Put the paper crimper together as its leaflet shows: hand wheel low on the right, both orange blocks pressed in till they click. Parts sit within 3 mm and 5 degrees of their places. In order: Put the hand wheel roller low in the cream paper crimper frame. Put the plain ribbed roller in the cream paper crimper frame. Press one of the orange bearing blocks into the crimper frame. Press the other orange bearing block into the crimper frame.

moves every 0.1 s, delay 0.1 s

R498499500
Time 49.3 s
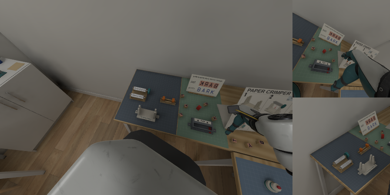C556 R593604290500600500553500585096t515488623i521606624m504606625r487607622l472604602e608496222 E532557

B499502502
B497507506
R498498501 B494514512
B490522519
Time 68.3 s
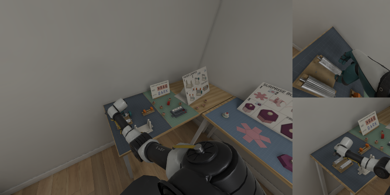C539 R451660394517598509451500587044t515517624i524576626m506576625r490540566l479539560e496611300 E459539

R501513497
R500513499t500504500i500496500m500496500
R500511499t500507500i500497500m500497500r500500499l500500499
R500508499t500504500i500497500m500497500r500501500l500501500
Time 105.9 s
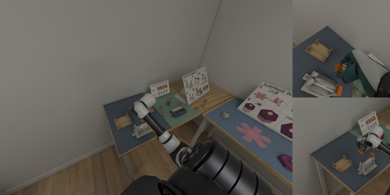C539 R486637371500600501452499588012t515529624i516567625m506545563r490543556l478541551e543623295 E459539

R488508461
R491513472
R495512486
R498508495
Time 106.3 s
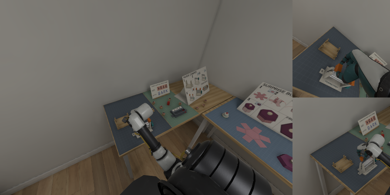C539 R482641357500600501452500588012t515529624i516567625m506545563r490543556l478541551e535630279 E459539

R499504499
R499502499
hold
hold
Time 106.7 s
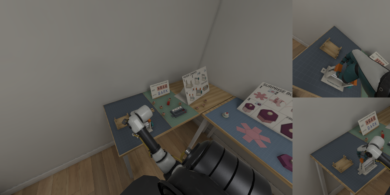C539 R482643356500600500452500588012t515529624i516567625m506545563r490543556l478541551e534630276 E459539

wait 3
R499499500
hold
hold
Rt508540480
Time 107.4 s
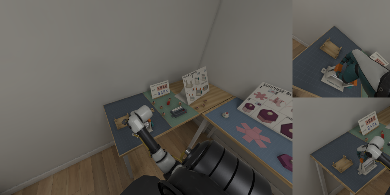C539 R482643356500600500452500588012t515529624i516567625m506545563r490543556l478541551e534630277 E459539

hold
hold
R499500500499500500500
R499502500498501500500
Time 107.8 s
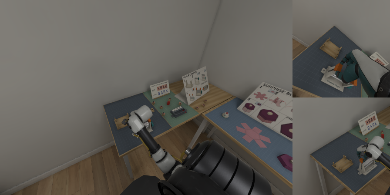C539 R482643356500600500452500588012t518529624i516567625m506545563r490543556l478541551e534630277 E459539

R500503500
R500504499t503540480
R500504499
R499505499
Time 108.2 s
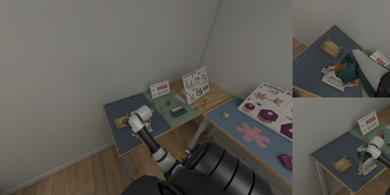C539 R482645356500600498453502588012t519529624i516567625m506545563r490543556l478541551e534630277 E459539

R499505499
R499504499
R499504499t502540480
R499505499
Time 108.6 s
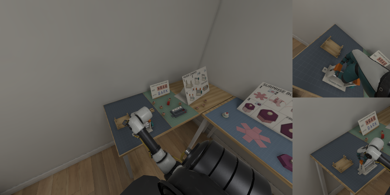C539 R482648356500600498453502588012t518529624i516567625m506545563r490543556l478541551e535630276 E459539

R500505499
R500507499500500500500
R500510500
R501512500
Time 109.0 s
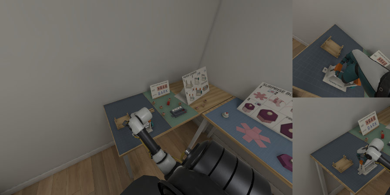C539 R481648357500600499453501588012t518529623i515567625m506545563r490543556l478541551e535631276 E459539

R501514499
R501516499
R501518500
R502519499
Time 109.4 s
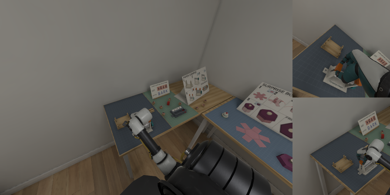C539 R481649358499600500453499588012t518529623i516567625m506545563r490543556l478541551e535631276 E459539

R503521499
R503523499
R503518499
R503519498
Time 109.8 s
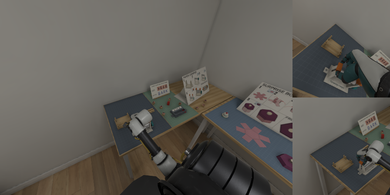C539 R481652357499600500452499588012t518529623i516566624m506545563r490543556l478541551e536631275 E459539

R503521499
R499500502500500500500
hold
hold
